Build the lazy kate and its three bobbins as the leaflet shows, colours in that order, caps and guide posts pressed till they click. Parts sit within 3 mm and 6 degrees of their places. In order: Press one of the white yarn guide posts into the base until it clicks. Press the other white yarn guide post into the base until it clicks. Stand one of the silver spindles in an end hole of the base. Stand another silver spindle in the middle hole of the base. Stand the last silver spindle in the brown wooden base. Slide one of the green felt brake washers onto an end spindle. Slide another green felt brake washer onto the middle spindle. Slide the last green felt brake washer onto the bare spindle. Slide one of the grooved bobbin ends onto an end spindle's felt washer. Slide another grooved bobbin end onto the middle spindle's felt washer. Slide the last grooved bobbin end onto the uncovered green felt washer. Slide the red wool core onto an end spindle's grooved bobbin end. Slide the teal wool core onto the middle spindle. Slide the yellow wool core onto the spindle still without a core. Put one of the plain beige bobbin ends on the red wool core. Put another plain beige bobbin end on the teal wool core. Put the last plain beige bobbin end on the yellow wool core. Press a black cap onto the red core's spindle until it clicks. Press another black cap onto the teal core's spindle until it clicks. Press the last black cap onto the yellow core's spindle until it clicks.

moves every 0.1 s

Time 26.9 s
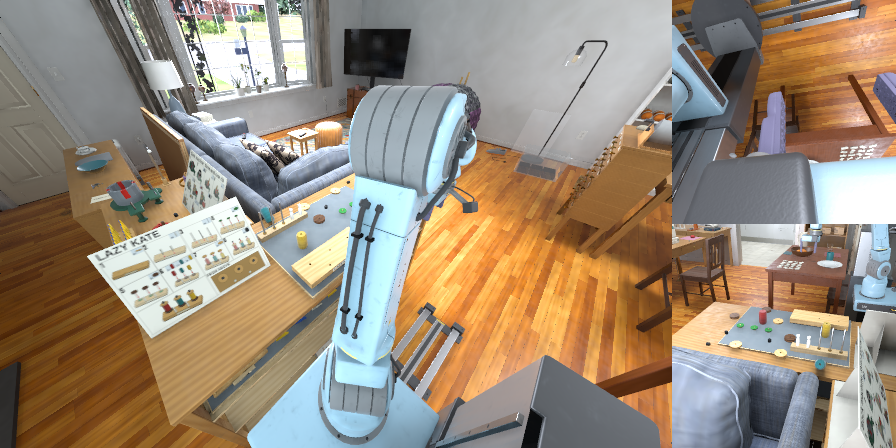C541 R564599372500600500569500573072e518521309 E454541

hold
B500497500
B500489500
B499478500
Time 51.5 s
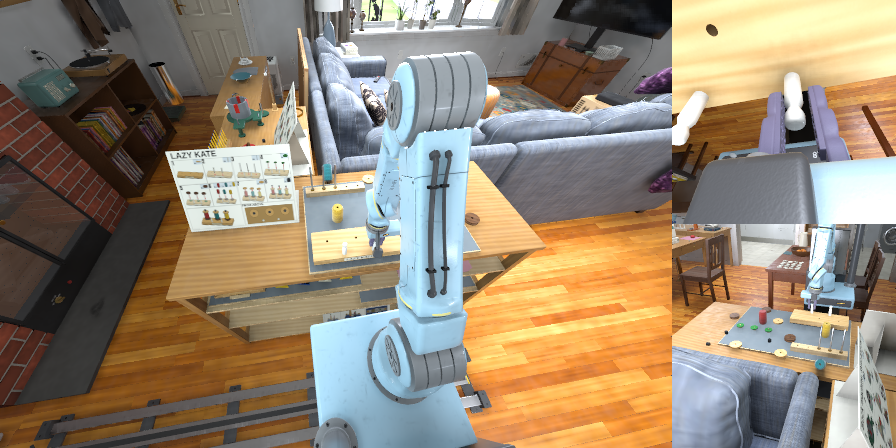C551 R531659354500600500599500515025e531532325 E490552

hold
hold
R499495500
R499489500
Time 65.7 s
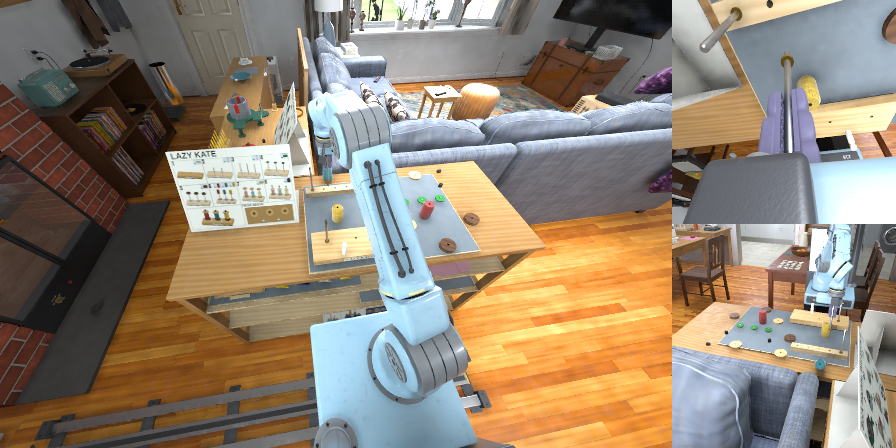C551 R492630419500600500599500515007e512553344 E490552

R522489453
R522494452
R523498452
R523502452
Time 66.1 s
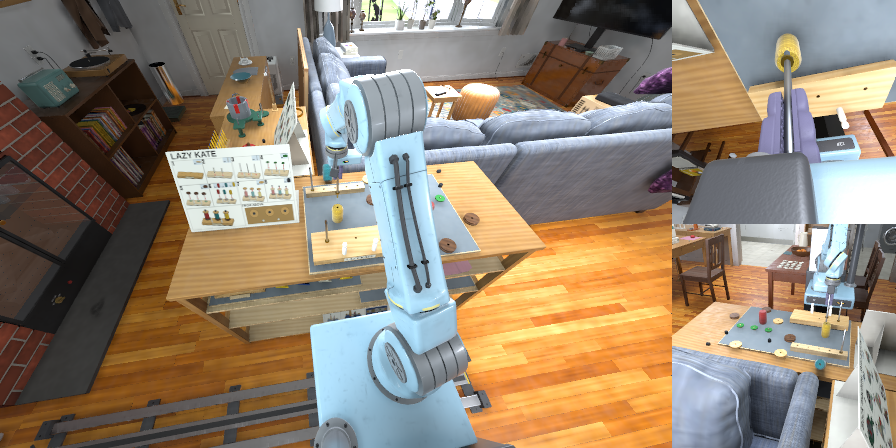C551 R502627399500600501599500515007e518537329 E490552

R523506452
R523510453
R522513454
R519517460
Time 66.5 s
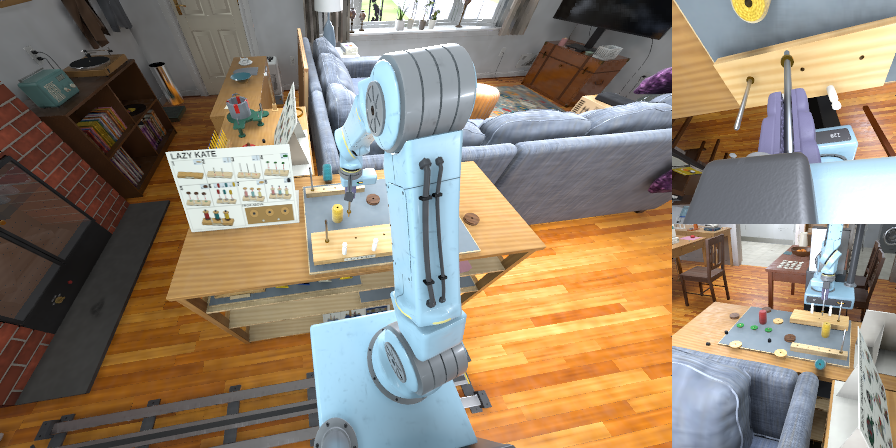C551 R511631379500600500599500515007e524528317 E490552

R515520467
R511518477
R506512487
R503507495
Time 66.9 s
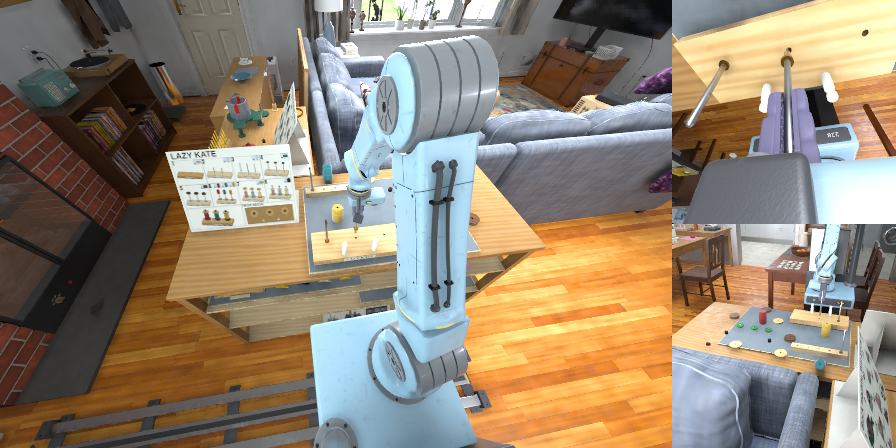C551 R516638368500600500599500515007e526526315 E490552

R501503498
hold
hold
R500503499
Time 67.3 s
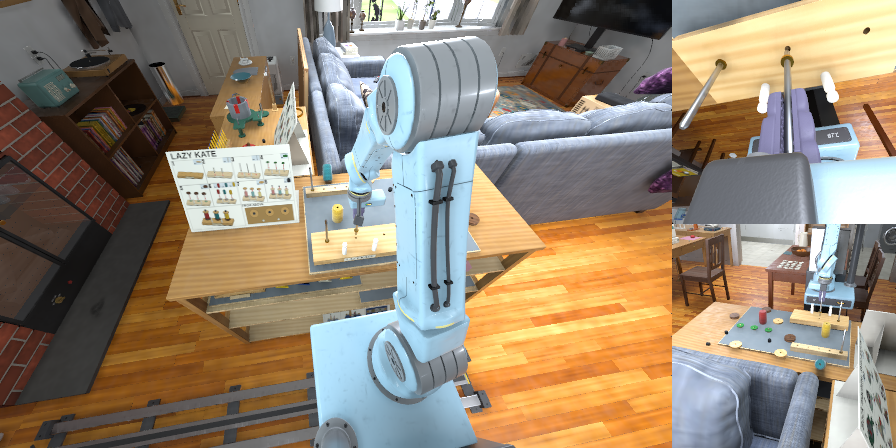C551 R517639367500600500599500515007e526526315 E490552

R501507498
R501509499
R500509500
R500509499
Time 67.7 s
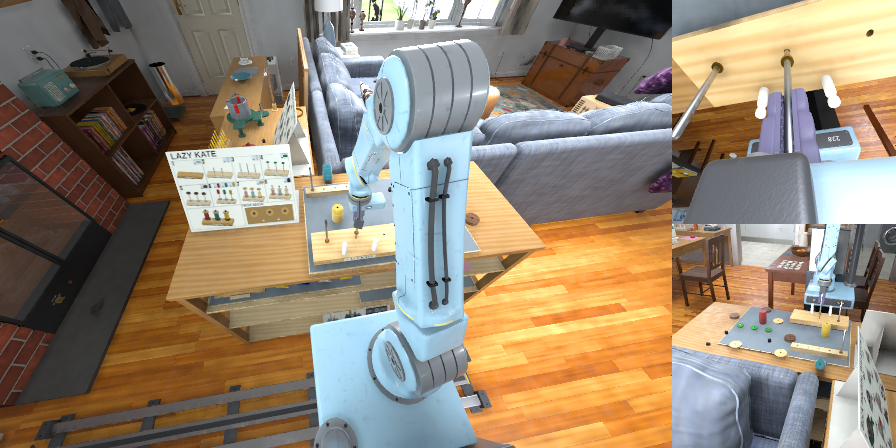C551 R517643367500600500599500515007e525527317 E490552

R500509499
R500510500
R500512501
R500511500
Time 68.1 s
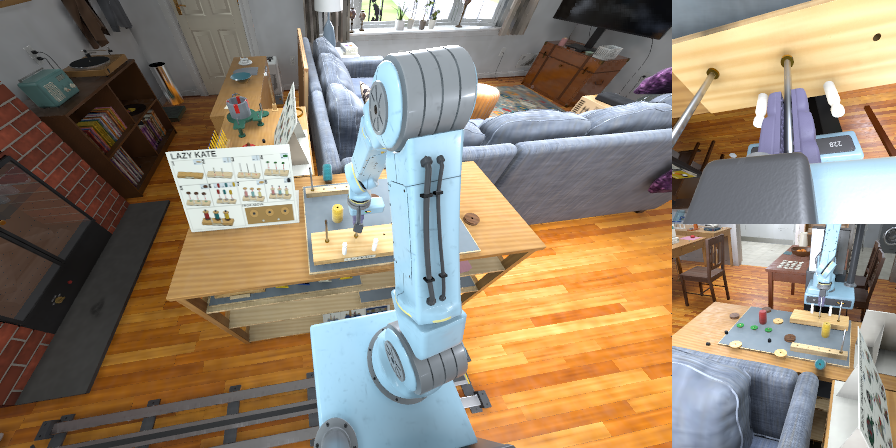C551 R517647367500600500599500515007e524529320 E490552

R500508500
R500504500
hold
hold
R500500500
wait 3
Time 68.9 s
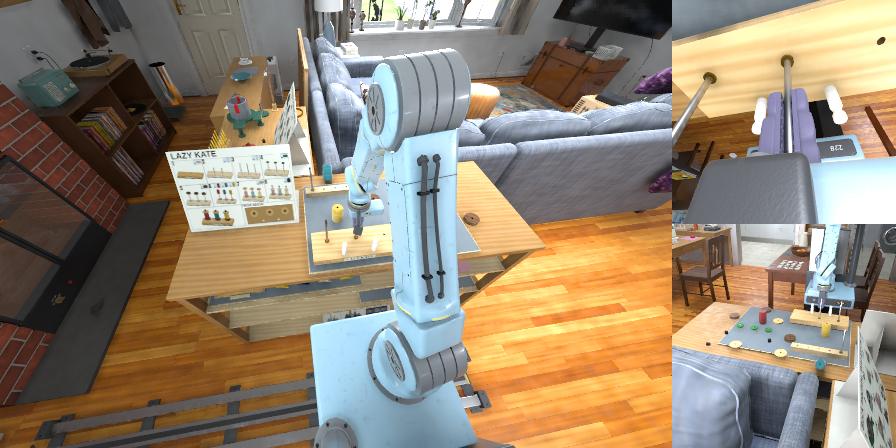C551 R517649367500600500599500515007e524530322 E490552

R500500500500500500515
R500500500500500500511
hold
hold
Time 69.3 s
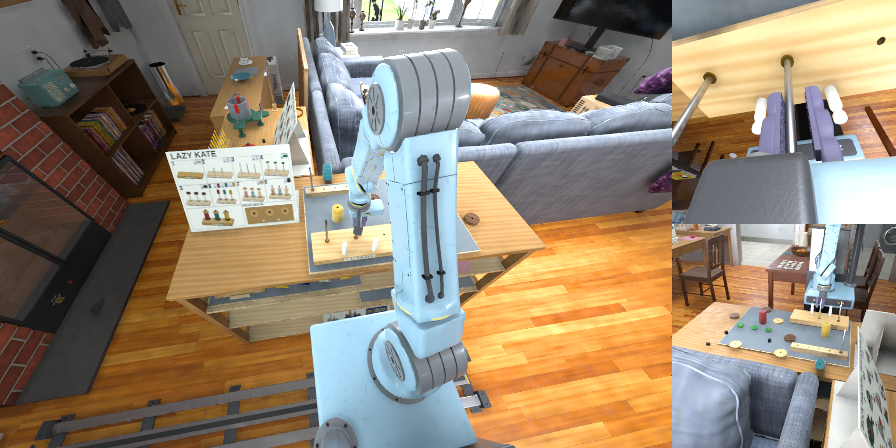C551 R517649367500600500599500515018e524530322 E490552

R500499500
R498495500
R498488500
R499477500
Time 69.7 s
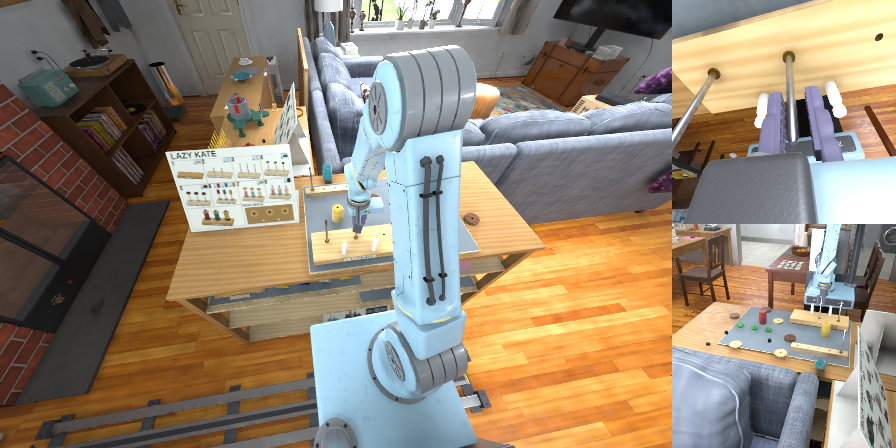C551 R517645367500600500599500515018e524529320 E490552

R499469501
R499469502
R496475507500500500505
R488484518
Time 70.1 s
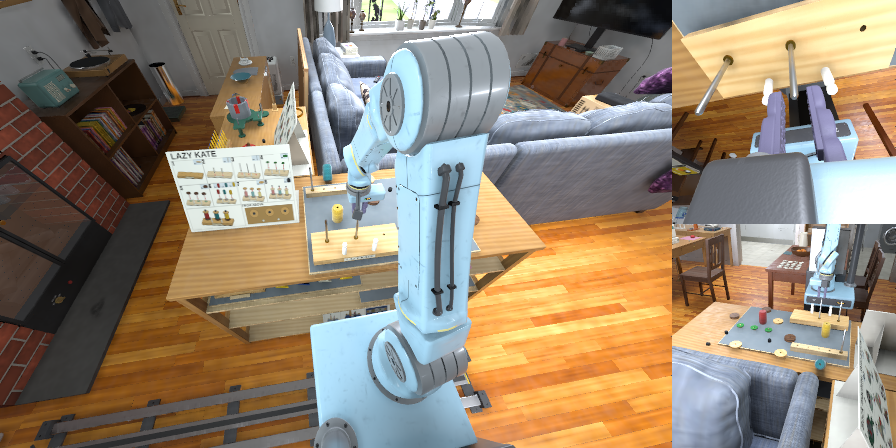C551 R515633369500600500599500515022e526525312 E490552

R479492529
R473496538
R472498541
R471499542
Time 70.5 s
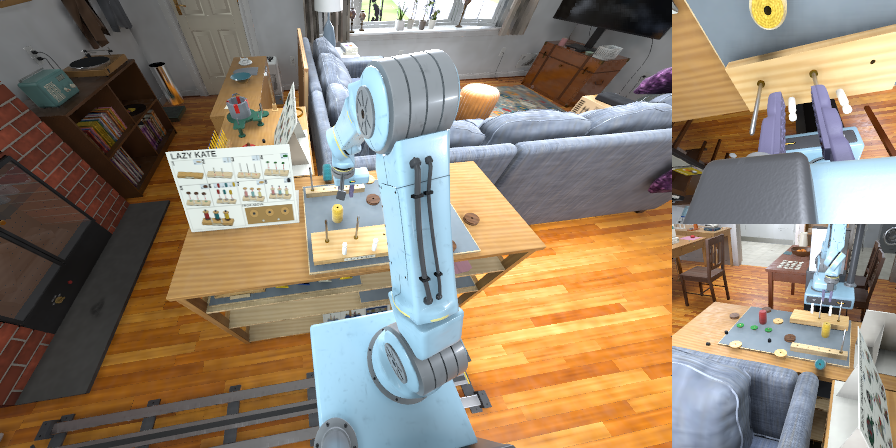C551 R504631385500600500599500515023e521530320 E490552

R470500542
R470500543
R471501543
R471502543
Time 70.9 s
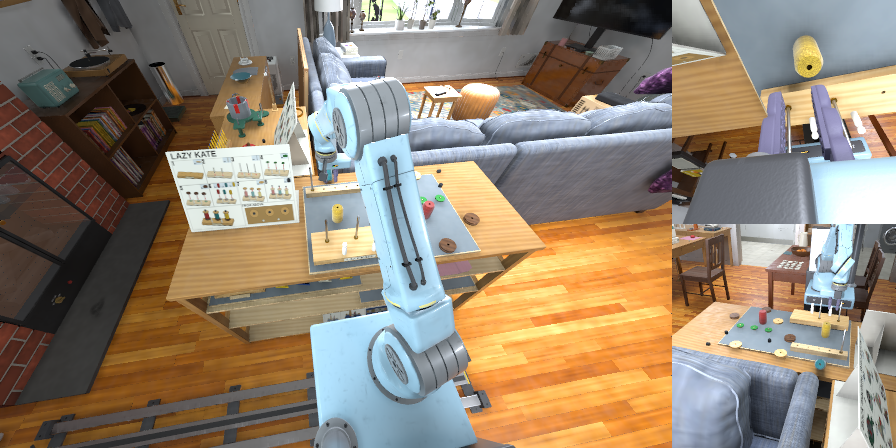C551 R491631404500600500599500515023e513541333 E490552

R470502542
R471503541
R473503539
R476503535
